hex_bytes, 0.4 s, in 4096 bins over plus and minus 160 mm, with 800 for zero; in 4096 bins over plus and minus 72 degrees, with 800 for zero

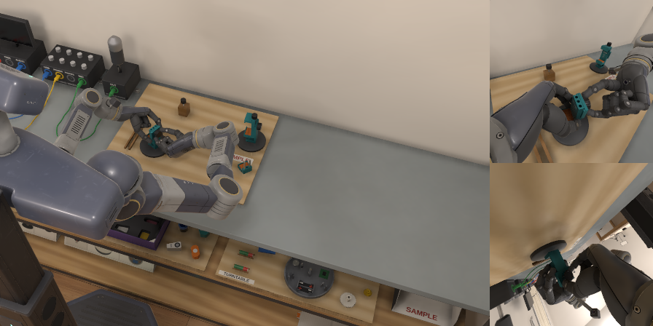R -232 1346 1190, -78 1 63, -51 58 -64, 10, tips 15 30 124, 15 63 126, 6 45 63, -10 43 56, -22 42 51. L -257 1373 1212, 53 73 -44, -63 -1 -77, 28, tips 15 -25 124, 23 -66 125, 6 -68 125, -10 -43 56, -22 -42 51. Base. Camera 2255, 2 78 63, 100 -3 0

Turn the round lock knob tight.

8008057F88088008FAFFF800800800800800800800800800800800800800800800800800800800800800DE7800800800800800800800800800800800800800800800800800800
